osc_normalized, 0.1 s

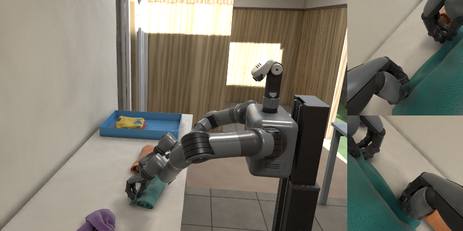R 600 -107 830, 3 0 -100, 98 19 3, 0, tips 17 42 121, 25 59 125, 6 57 124, -13 52 121. L 608 65 830, 2 0 -100, -94 34 -2, 1, tips 18 -43 121, 25 -60 124, 6 -61 125, -13 -56 121. Base. Camera 332 1263 1605, 9 -95 -30, -99 -11 3

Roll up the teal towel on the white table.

[0.009, 0.000, 0.034, -0.007, -0.010, 0.007, 1.00, 0.000, 0.000, 0.000, 0.000, 0.000, 0.000, 0.000, 0.000, 0.000, 0.000, 0.000, 0.000, 0.006, -0.001, 0.030, -0.003, -0.013, 0.006, 1.00, 0.000, 0.000, 0.000, 0.000, 0.000, 0.000, 0.000, 0.000, 0.000, 0.000, 0.000, 0.000, 0.000, 0.000, 0.000]
